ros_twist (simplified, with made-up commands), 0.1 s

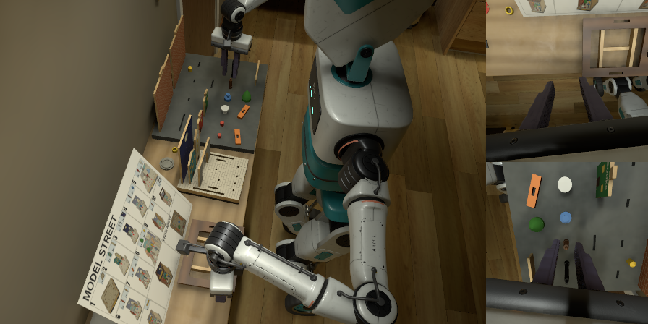R 370 -365 93, 0 1 -100, 96 -28 0, 27. L 359 440 158, 0 0 -100, 0 -100 0, 45. Base. Camera 360 806 1207, -3 -57 -82, -100 -3 6

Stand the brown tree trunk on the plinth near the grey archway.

right_twist: {linear: {x: -0.013, y: -0.031, z: -0.066}, angular: {x: 0.00, y: 0.00, z: 0.00}}
right_gripper: {position: 0.027}
left_twist: {linear: {x: 0.000, y: 0.000, z: 0.000}, angular: {x: 0.00, y: 0.00, z: 0.00}}
left_gripper: {position: 0.045}
cmd_vel: {linear: {x: 0.000, y: 0.000}, angular: {z: 0.00}}
